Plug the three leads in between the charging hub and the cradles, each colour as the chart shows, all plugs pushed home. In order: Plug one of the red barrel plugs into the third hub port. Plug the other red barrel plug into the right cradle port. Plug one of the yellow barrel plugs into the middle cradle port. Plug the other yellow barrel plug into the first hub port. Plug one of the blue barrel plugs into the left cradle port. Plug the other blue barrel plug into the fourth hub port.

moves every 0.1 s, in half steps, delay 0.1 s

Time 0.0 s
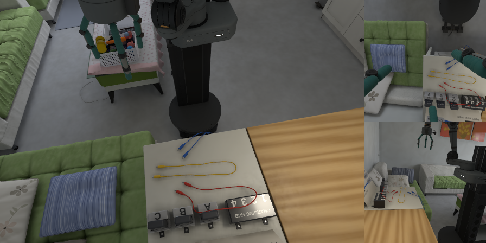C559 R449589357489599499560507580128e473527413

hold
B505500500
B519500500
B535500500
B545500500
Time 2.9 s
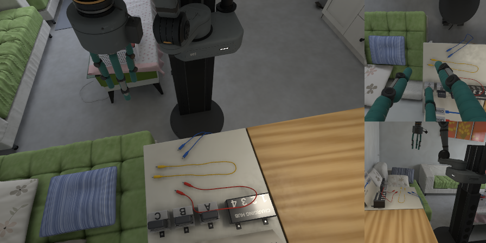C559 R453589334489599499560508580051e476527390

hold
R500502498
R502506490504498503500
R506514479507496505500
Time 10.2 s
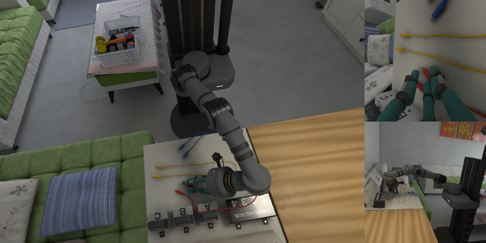C559 R489696294429570511548536580025e515635337

R498510498e496514501
hold
hold
hold
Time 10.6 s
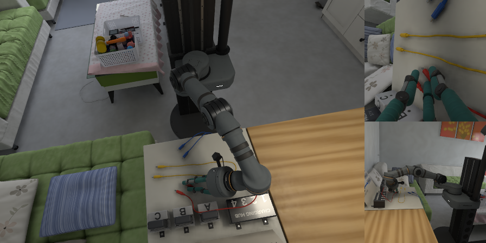C559 R489696294429570511548536580025e515636337

R498512500500500500490
R500512500500500500490
R500512500500500500490
R497510495498500500482
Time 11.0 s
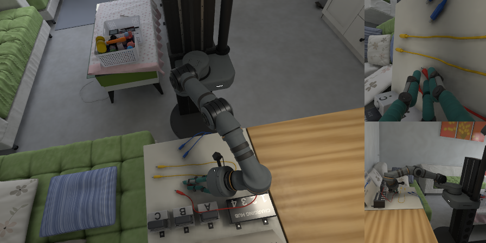C559 R489697294429569511548536580017e516636337

hold
hold
hold
R497500495500494500500
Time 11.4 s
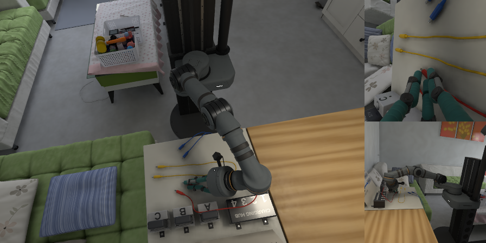C559 R489697294429569511548536580014e516636337

R499492496500488500500
R502476498500480500500
R510466500500470500500
R522470500500462498500
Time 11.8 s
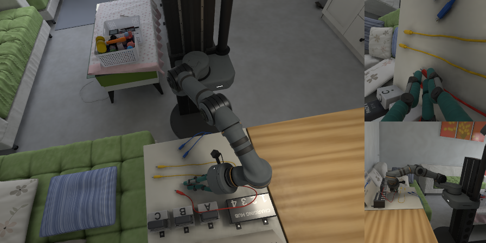C559 R489694294428569503538536585014e514633341

R534480502500456498500
R544488502500452500500
R550494503500448500500
R552496503502448500500
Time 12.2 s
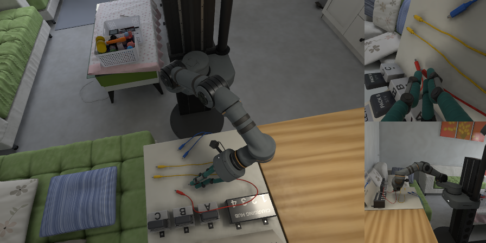C559 R497690294431569478507537593014e513625353

R553496501502448500500e487480567
R553496501502446498500e479482565
R552496503500446498500e477478563
R552496503500446498500
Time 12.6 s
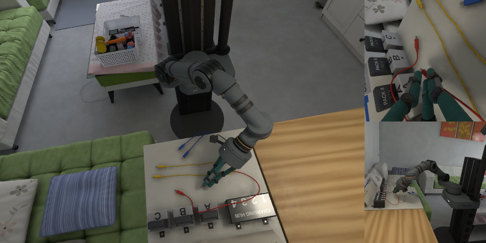C559 R508689294445569453470536588014e510621367

R553498501500446500500
R553494501502448500500
R552496503502448498500
R552498503502446498500
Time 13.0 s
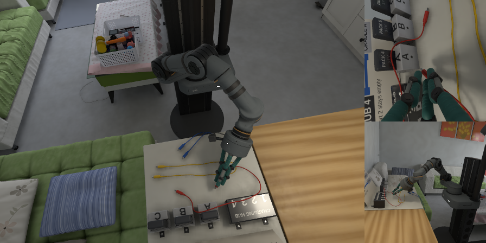C559 R519688295467569435438536570014e505615379

R548498502500446498500
R545502500500446500500
R541510495500446500500
R534516492502448500500
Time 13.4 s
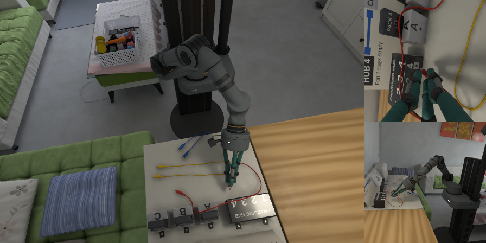C559 R530688295495569428415536540014e499610386

R524520490502452498500
R516518491500464498500
R509512493500478500500
R503506496500490500500
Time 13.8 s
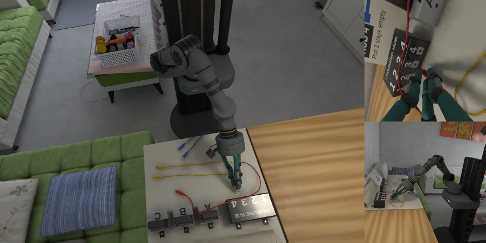C559 R535692293518569430408536512014e493610385

hold
hold
hold
R499498492
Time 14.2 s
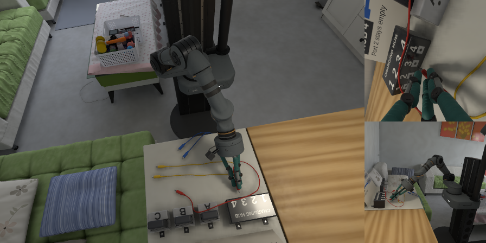C559 R535693293520569431407536510014e492610385

R498496486
R501498484
R502498486
R502498488
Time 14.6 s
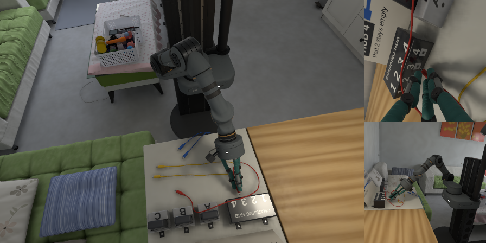C559 R535692290520569431407536510014e492610383

R502500490
R502500490
R502500488
R500500488
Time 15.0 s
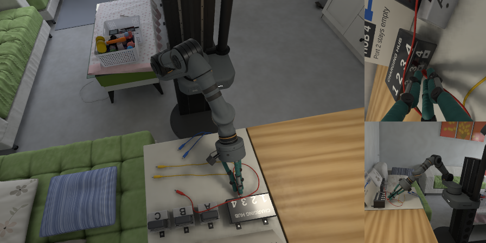C559 R536692288520569431407536510014e493610381

R500500486
R501498484
R503498480
R504498478
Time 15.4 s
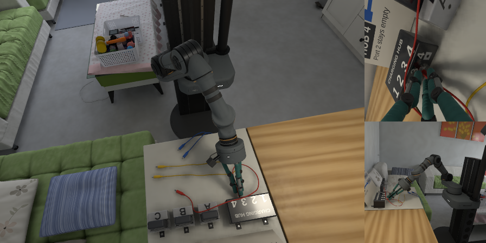C559 R536692287519570431407536510014e493610378

R504498476
hold
R503498482
hold
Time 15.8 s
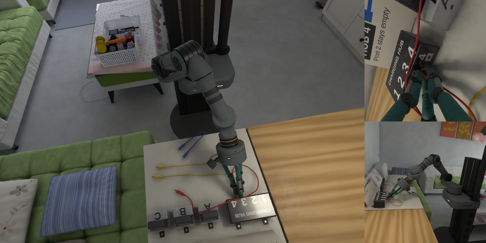C559 R536692286519570432407536511014e493609377

hold
R502500490
R501500496
R502500500
R501500504
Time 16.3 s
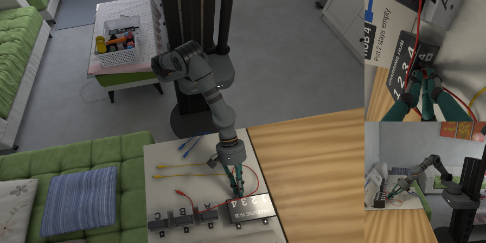C559 R536692286519570431407536510013e493610378

hold
hold
hold
R499500504500498500511
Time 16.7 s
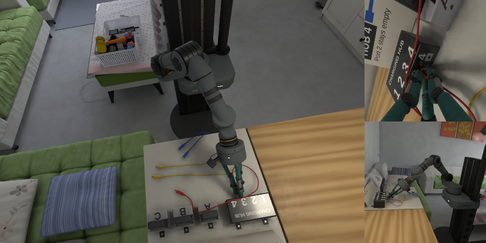C559 R536692286519569430407536510013e493611378

hold
hold
hold
R500496500500502500500
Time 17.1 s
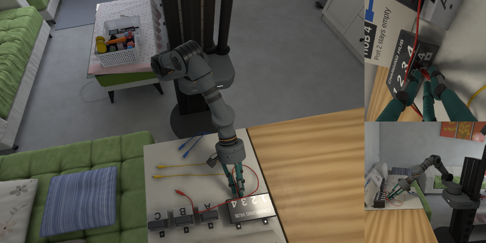C559 R536692286520569430407536509024e493611379

R499490506500504500500
R498482512500508500500
R493472517500512500500
R489468518500518500500
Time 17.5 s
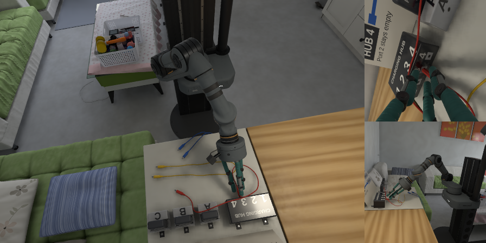C559 R535689288517569430408536513025e493609380

R479472515500528500500e511496520
R470482507500538502500e518502511
R464490500500546502500e527510497
R461496493500550500500
